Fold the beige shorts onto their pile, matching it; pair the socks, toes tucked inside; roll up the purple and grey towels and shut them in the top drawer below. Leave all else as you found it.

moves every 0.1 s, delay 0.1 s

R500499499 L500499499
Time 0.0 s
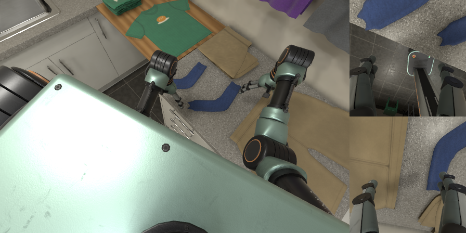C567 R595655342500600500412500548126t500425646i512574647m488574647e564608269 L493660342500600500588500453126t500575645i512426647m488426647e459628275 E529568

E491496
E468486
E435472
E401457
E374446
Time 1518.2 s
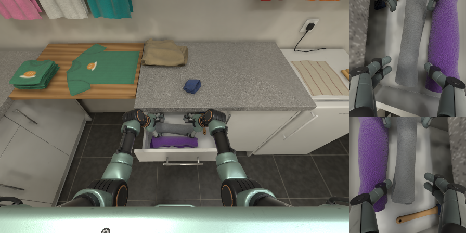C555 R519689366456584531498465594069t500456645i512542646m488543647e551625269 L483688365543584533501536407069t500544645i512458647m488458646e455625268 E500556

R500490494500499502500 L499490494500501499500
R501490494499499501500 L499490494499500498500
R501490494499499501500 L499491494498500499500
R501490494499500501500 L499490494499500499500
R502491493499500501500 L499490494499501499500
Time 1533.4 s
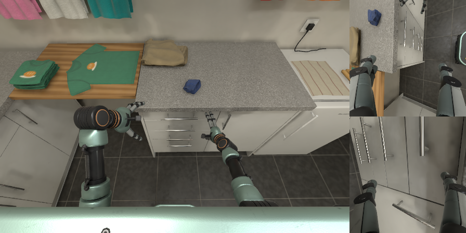C555 R551700371480558579499419559126t500424646i512575646m488580645e563629254 L465639343534581547501550413126t500576646i512426647m488426647e449630246 E500556

R500493478497500500500t500501500i500499500m500494502
R500493479497500501500
R500491479497499501500
R500489480496499501500
R499487480496499501500
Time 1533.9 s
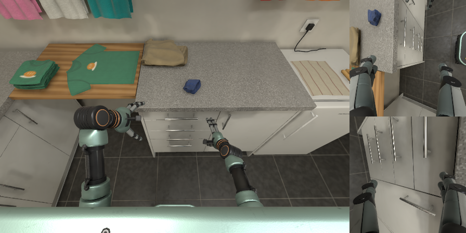C555 R551696360479562575500423564126t500425646i512574647m488574647e563630242 L465639343534581547501550413126t500576646i512426647m488426647e449630246 E500556

R498486481496499501500
R498485483497499501500
R498484484497499501500
R498483485496499501500
R498483486496499500500
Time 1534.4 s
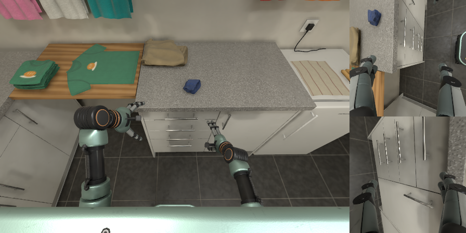C555 R550689351477567570500428569126t500425646i512574647m488574647e564629233 L465639343534581547501550413126t500576646i512426647m488426647e449630246 E500556

R498482486497499501500
R497481488497499501500
R497479489496498501500
R496478491496498501500
R496478492496499501500
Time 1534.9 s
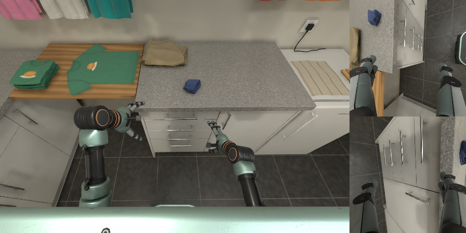C555 R548679345474571565499432574126t500425646i512574647m488574647e565628228 L465639343534581547501550413126t500576646i512426647m488426647e449630246 E500556

R496478492496499501500
R496478493496499501500
R496478494496499501500
R495478495497499501500
R495478496497499501500
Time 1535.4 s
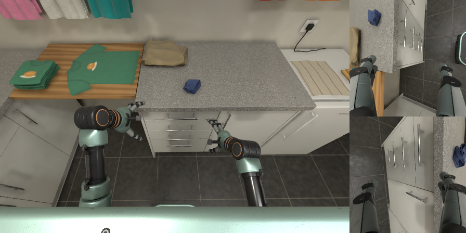C555 R546668342472575560499438578126t500425646i512574647m488574647e563628227 L465639343534581547501550413126t500576646i512426647m488426647e449630246 E500556

R495478496496499501500
R495477497496499502500
R494478498496499502500
R494477499497499501500
R494477500497499501500
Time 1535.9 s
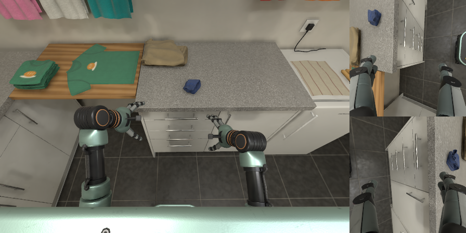C555 R543656341469578554499443582126t500425646i512574647m488574647e561629231 L465639343534581547501550413126t500576646i512426647m488426647e449630246 E500556

R494478499497499501500
R494478500497499502500
R494477500497499502500
R494478501497499502500
R494479502497499501500
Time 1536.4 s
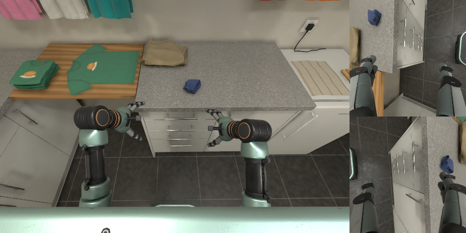C555 R540645341466580549499447585126t500425646i512574647m488574647e558630239 L465639343534581547501550413126t500576646i512426647m488426647e449630246 E500556

R494481502497499501500
R495485501
R497490500
hold
hold
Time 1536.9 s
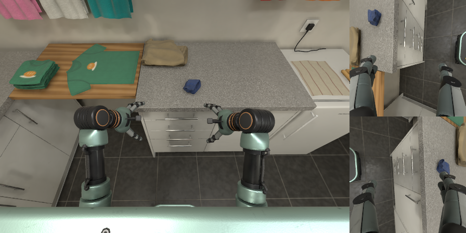C555 R538639342465581547499450586126t500425646i512574647m488574647e555630244 L465639343534581547501550413126t500576646i512426647m488426647e449630246 E500556

hold
hold
hold
hold
hold
